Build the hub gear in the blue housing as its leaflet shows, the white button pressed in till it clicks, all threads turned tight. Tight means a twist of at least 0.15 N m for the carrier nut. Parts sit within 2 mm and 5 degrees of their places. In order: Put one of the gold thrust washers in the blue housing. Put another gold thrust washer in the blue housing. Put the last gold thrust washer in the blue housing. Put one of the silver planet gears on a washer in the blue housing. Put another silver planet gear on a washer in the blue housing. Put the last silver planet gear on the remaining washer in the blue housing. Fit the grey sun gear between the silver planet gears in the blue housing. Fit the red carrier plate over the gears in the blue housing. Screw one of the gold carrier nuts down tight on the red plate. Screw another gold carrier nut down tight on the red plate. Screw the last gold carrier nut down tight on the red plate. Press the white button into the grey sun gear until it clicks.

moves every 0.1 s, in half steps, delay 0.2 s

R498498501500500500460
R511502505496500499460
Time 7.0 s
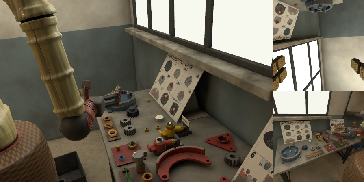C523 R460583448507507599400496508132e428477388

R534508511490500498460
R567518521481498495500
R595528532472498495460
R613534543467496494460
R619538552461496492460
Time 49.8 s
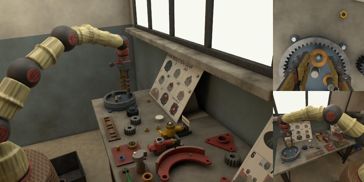C523 R474633576501600500549499413040e420538489

R499528496
R499526498
R499526498
R499522498
R499516496
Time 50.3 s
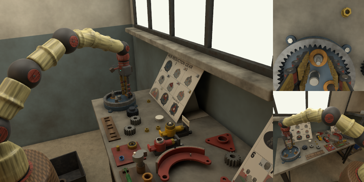C523 R474641576501600500549499413040e420540490

R499506496
hold
hold
R500496498500500500510
R500496498500500500506
hold
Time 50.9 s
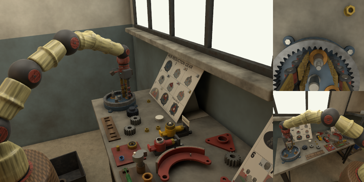C523 R474644576501600500549499413040e421541490

R499496496
hold
hold
hold
hold
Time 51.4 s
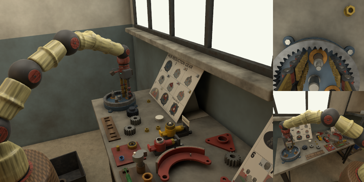C523 R474644576501600500549499413047e421541490

R499474498
R499448498502500500527
R499414498
R500400490500498500500
R505406470500490500500
R510430445500484502500
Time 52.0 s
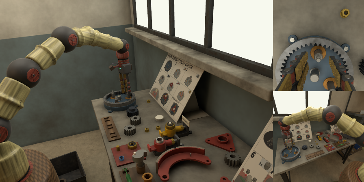C523 R474630576501600501549500413047e419536488

R518460412500478502500
R524480386500474502500
R526494370498470501500
R527496369500468502500
R526498370500468502500
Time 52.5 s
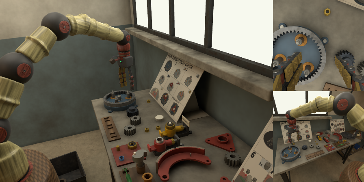C523 R479621554501600501565500424074e418520473

R526498370500468500500
R528500371498470500500
R527508375498470500500
R522532396498474501500
R514554425498478501500
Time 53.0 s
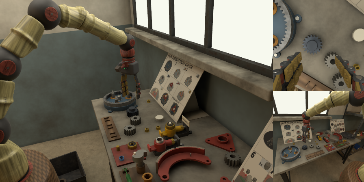C523 R486622522500600501584500445074e417508454

R506562458498486501500
R502552482498492500500
R500526494
R499506498
hold
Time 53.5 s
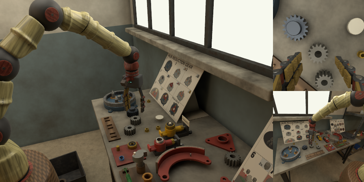C523 R488635512499600500589501455074e421510453

hold
hold
R500512498
R499530498
R497546497
R497546497
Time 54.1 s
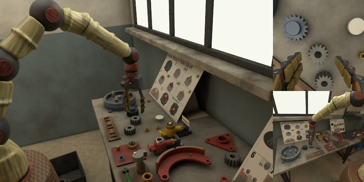C523 R488637512500600500589500455074e422512453

R499538498
R499524498
R499512498
hold
hold
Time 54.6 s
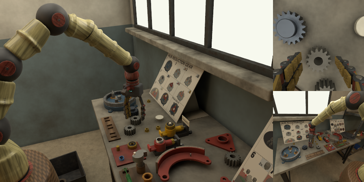C523 R488647512500600500589500455074e424515456

R500496498500500500473
hold
hold
hold
hold
hold
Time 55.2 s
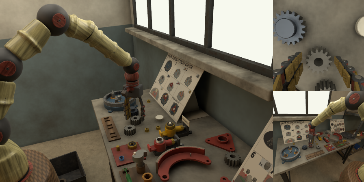C523 R488647512500600500589500455065e424515456

hold
hold
hold
hold
hold
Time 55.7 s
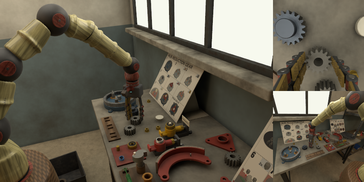C523 R488647512500600500589500455057e424515456

hold
R499474496
R500446498
R502408500
R497384503502502500500
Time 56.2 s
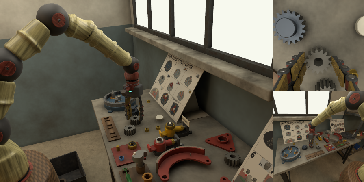C523 R488643512500600500589500455057e423513455

R486378521500504500500
R475388543500504500500
R457420574500504500500
R441452597500504500500
R432478609500504500500
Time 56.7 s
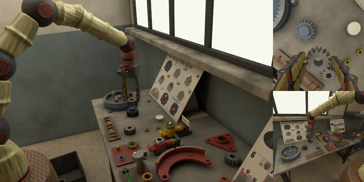C523 R483618520500600500588500453057e415506452

R429490612
R429494610502504500500
R431496604
R440512590504504501500
R454530569
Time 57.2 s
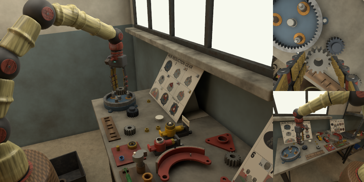C523 R465616548500600499586500450057e410511466

R474542539
R490540516
R500522500
hold
R499494496
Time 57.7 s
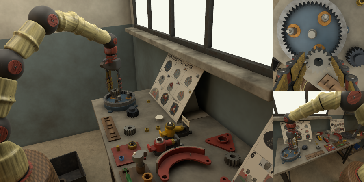C523 R459626559499600501586501449057e409517474

hold
hold
hold
hold
R503496497498502500500
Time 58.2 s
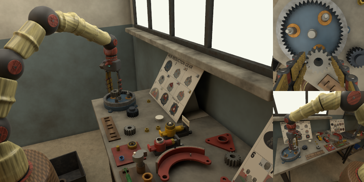C523 R459626559499600501586501449057e409516474

R503498497
R500502498
R499504498
R499506498
R500506498
R500506498
